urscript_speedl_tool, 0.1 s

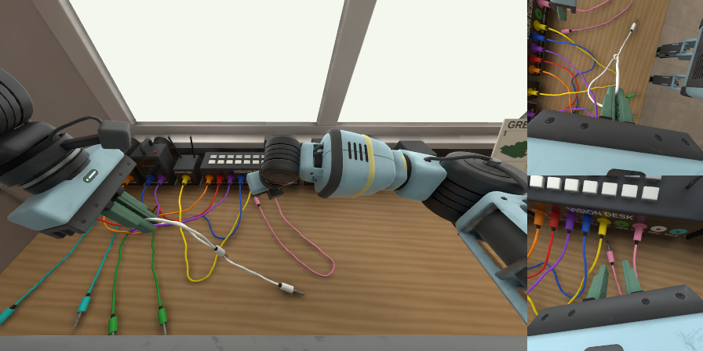R 2 410 336, -16 91 39, 93 0 37, 26. L -187 257 145, 34 94 0, 0 1 -100, 4. Base. Head 0 46. Camera 503, 0 72 70, 100 0 0

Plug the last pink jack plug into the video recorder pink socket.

speedl(in_tool([-0.003, -0.035, 0.073, 0.03, 0.04, -0.07]), a=5) # right
rq_move(194) # right
speedl(in_tool([0.000, 0.000, 0.000, 0.00, 0.00, 0.00]), a=5) # left
rq_move(255) # left
set_base([0.000, 0.000, 0.00])
set_head([0.00, 0.00])
